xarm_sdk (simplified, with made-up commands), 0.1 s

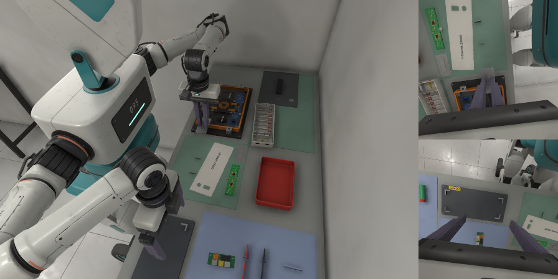R 343 -262 907, 1 0 -100, -3 100 0, 128. L 299 149 868, 0 0 -100, -100 -3 0, 13. Base. Camera 545 -468 1519, -23 62 -75, 96 28 -6
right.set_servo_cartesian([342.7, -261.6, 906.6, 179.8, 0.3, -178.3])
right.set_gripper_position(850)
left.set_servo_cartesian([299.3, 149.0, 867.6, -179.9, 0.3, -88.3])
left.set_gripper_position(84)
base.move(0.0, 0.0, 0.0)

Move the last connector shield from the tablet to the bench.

right.set_servo_cartesian([343.0, -261.3, 906.5, 179.7, 0.3, -178.3])
left.set_servo_cartesian([303.5, 105.3, 846.0, -179.8, -0.3, -88.3])
left.set_gripper_position(0)
base.move(-0.1, 0.0, 0.0)
